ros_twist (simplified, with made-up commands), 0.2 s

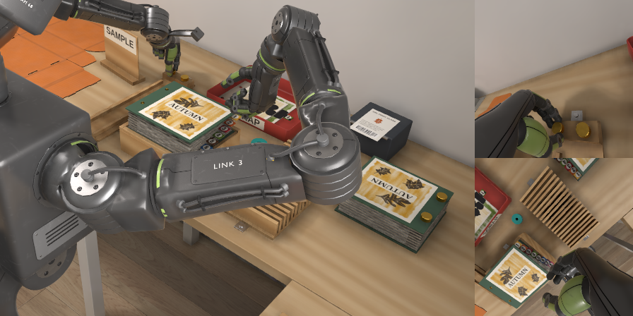R 433 -157 1021, -6 89 -46, 3 -46 -89, 21, tips 15 29 124, 24 64 125, 6 65 125, -10 40 66, -21 39 60. L 691 223 816, 6 3 -100, -87 -49 -7, 14, tips 14 -33 124, 24 -62 126, 6 -61 124, -10 -40 62, -21 -40 56. Base. Camera -381 -716 1632, 66 43 -62, 59 -80 7

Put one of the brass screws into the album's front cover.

right_twist: {linear: {x: 0.000, y: 0.000, z: 0.000}, angular: {x: 0.00, y: 0.00, z: 0.00}}
right_gripper: {position: 0.020}
right_thumb: {thumb_x: 0.000, thumb_y: 0.000, thumb_z: 0.000}
right_index: {index_x: 0.000, index_y: 0.000, index_z: 0.000}
right_middle: {middle_x: 0.000, middle_y: 0.000, middle_z: 0.000}
right_ring: {ring_x: 0.000, ring_y: 0.000, ring_z: 0.000}
right_little: {little_x: 0.000, little_y: 0.000, little_z: 0.000}
left_twist: {linear: {x: -0.003, y: -0.002, z: 0.009}, angular: {x: 0.00, y: 0.00, z: 0.00}}
left_gripper: {position: 0.000}
left_thumb: {thumb_x: 0.000, thumb_y: 0.000, thumb_z: 0.000}
left_index: {index_x: 0.000, index_y: 0.000, index_z: 0.000}
left_middle: {middle_x: 0.000, middle_y: 0.000, middle_z: 0.000}
left_ring: {ring_x: 0.000, ring_y: 0.000, ring_z: -0.008}
left_little: {little_x: -0.002, little_y: 0.001, little_z: -0.008}
cmd_vel: {linear: {x: 0.000, y: 0.000}, angular: {z: 0.00}}
